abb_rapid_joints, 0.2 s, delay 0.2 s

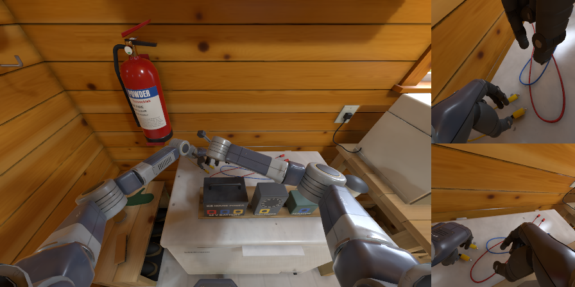R joints 12 69 -82 79 32 -89 111, 584 -22 153, 13 25 -96, 75 -66 -7, 14, tips 15 26 125, 15 67 126, 6 43 75, -10 40 66, -22 39 60. L joints 19 61 -76 50 70 -45 -14, 647 60 53, -3 -4 -100, -78 63 -1, 22, tips 15 -28 124, 24 -65 125, 7 -66 125, -10 -40 66, -22 -39 60. Torso joints 671. Base. Head 0 42. Camera 119 0 689, 74 0 -67, 0 -100 0
T_ROB_R: MoveAbsJ [12.4,68.9,-82.1,79.4,31.6,-89.3,111.3], vmax, fine, tool0;
T_ROB_R: g_MoveTo 14.2;
T_ROB_R: Set_thumb [15.2,26.2,124.6];
T_ROB_R: Set_index [15.2,67.5,125.6];
T_ROB_R: Set_middle [6.3,43.4,74.6];
T_ROB_R: Set_ring [-9.9,40.2,66.4];
T_ROB_R: Set_little [-21.6,39.2,59.6];
T_ROB_L: MoveAbsJ [19.2,61.1,-75.6,50.2,70.2,-45.5,-14.0], vmax, fine, tool0;
T_ROB_L: g_MoveTo 22.0;
T_ROB_L: Set_thumb [15.0,-28.3,124.3];
T_ROB_L: Set_index [23.6,-65.1,125.4];
T_ROB_L: Set_middle [6.8,-65.6,125.2];
T_ROB_L: Set_ring [-9.8,-40.3,66.5];
T_ROB_L: Set_little [-21.5,-39.2,59.6];
Set_torso [671.5];
Set_base [0.0,0.0,0.0];
Set_head [-0.1,42.0];

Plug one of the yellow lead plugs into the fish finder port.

T_ROB_R: MoveAbsJ [12.4,68.8,-82.2,79.3,31.6,-89.2,111.4], vmax, fine, tool0;
T_ROB_R: g_MoveTo 14.0;
T_ROB_R: Set_thumb [15.2,26.5,124.3];
T_ROB_R: Set_index [15.4,67.7,125.2];
T_ROB_R: Set_middle [6.1,42.8,74.4];
T_ROB_R: Set_ring [-9.8,40.1,65.6];
T_ROB_R: Set_little [-21.4,39.2,59.7];
T_ROB_L: MoveAbsJ [17.7,58.7,-75.8,46.5,71.5,-42.3,-17.6], vmax, fine, tool0;
T_ROB_L: g_MoveTo 22.4;
T_ROB_L: Set_thumb [15.2,-28.6,124.5];
T_ROB_L: Set_index [23.7,-65.5,125.5];
T_ROB_L: Set_middle [6.8,-65.7,125.2];
T_ROB_L: Set_ring [-9.8,-40.6,66.3];
T_ROB_L: Set_little [-20.5,-39.3,59.6];
Set_torso [672.3];
Set_head [0.0,41.9];
